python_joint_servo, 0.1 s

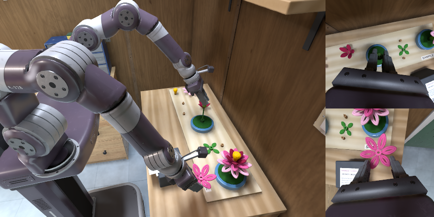R joints 19 -6 83 77 84 15 68, 450 -265 131, 47 10 -87, 21 -98 0, 57. L joints -8 48 9 84 47 13 118, 627 74 175, 46 -23 -86, -45 -89 0, 18. Torso joints 788. Base. Camera 314 -562 699, 13 76 -63, 98 -21 -5
right.servo_j([0.334, -0.112, 1.446, 1.336, 1.469, 0.256, 1.192])
right.gripper.move(0.057)
left.servo_j([-0.135, 0.837, 0.152, 1.473, 0.813, 0.231, 2.053])
left.gripper.move(0.018)
torso.move(0.788)
base.move(0.000, 0.000, 0.000)

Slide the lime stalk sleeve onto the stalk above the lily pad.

right.gripper.move(0.051)
left.servo_j([-0.137, 0.835, 0.167, 1.469, 0.838, 0.224, 2.029])
left.gripper.move(0.010)
